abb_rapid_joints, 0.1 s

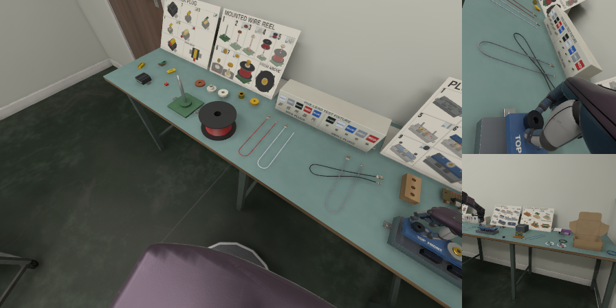R joints 69 86 -97 90 123 -35 -57, 415 -416 77, 0 0 -100, 80 60 0, 12, tips 12 22 104, 13 56 105, 5 38 53, -9 36 47, -18 35 43. Torso joints 691. Base. Camera 115 24 599, 51 22 -83, 40 -92 0
MoveAbsJ [68.6,86.1,-97.0,89.6,123.1,-34.6,-57.0], vmax, fine, tool0;
g_MoveTo 11.6;
Set_thumb [12.0,22.5,104.1];
Set_index [13.0,55.7,105.1];
Set_middle [5.4,37.7,52.8];
Set_ring [-8.9,35.9,47.0];
Set_little [-18.4,35.3,42.5];
Set_torso [691.0];
Set_base [0.0,0.0,0.0];

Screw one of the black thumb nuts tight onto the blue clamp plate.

MoveAbsJ [68.5,89.1,-98.3,98.0,98.3,-24.8,-19.7], vmax, fine, tool0;
g_MoveTo 0.0;
Set_thumb [15.5,39.7,98.2];
Set_index [15.1,40.2,100.0];
Set_middle [5.4,37.2,53.0];
Set_ring [-9.1,36.2,47.0];
Set_little [-18.1,35.3,42.5];
Set_base [0.0,-0.2,0.0];
